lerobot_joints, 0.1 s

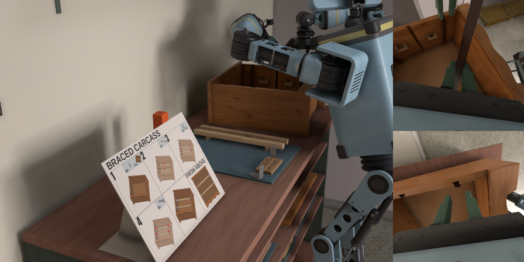R joints 144 58 -119 110 -73 84 121, 447 -315 221, 0 0 -100, -96 -28 0, 28. L joints 120 10 -90 75 -46 67 -54, 466 -114 289, -28 -62 -73, -92 40 1, 13. Torso joints 461. Base. Camera -617 1705 750, 61 -70 -36, -76 -65 -2
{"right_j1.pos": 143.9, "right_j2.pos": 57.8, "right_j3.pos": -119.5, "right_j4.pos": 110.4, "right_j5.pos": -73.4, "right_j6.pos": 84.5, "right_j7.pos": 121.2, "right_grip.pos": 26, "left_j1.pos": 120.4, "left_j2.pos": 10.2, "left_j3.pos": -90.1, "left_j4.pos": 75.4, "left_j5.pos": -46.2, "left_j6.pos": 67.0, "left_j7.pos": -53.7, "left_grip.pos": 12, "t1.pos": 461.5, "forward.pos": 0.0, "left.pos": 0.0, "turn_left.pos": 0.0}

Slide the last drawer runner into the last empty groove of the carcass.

{"right_j1.pos": 143.9, "right_j2.pos": 57.8, "right_j3.pos": -119.4, "right_j4.pos": 110.4, "right_j5.pos": -73.4, "right_j6.pos": 84.5, "right_j7.pos": 121.2, "right_grip.pos": 26, "left_j1.pos": 119.4, "left_j2.pos": 7.4, "left_j3.pos": -89.3, "left_j4.pos": 72.9, "left_j5.pos": -46.4, "left_j6.pos": 66.0, "left_j7.pos": -54.6, "left_grip.pos": 0, "t1.pos": 461.5, "forward.pos": 0.0, "left.pos": 0.0, "turn_left.pos": 0.0}
